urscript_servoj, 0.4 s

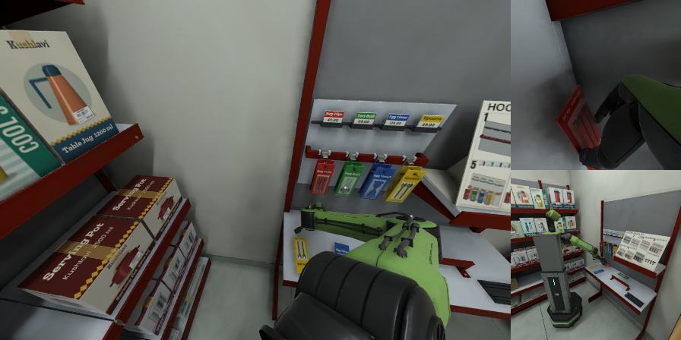R joints -33 63 95 -72 59, 244 -639 51, -45 -52 -73, 75 -66 2, 26, tips 15 18 125, 15 74 126, 6 44 65, -10 42 58. Torso joints 744. Base. Head -44 38. Camera 111 -61 732, 56 -55 -62, -70 -71 0
servoj([-0.5846, 1.0941, 1.6584, -1.2542, 1.0309])
rq_move(186)
set_thumb([0.015, 0.018, 0.125])
set_index([0.015, 0.074, 0.126])
set_middle([0.006, 0.044, 0.065])
set_ring([-0.010, 0.042, 0.058])
set_torso([0.744])
set_base([0.000, 0.000, 0.0000])
set_head([-0.7753, 0.6642])

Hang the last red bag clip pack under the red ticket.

servoj([-0.6440, 1.1386, 1.8745, -1.1844, 0.9363])
rq_move(226)
set_thumb([0.015, 0.024, 0.123])
set_index([0.016, 0.068, 0.124])
set_middle([0.006, 0.044, 0.066])
set_base([0.000, 0.000, 0.0002])
set_head([-0.7737, 0.6647])
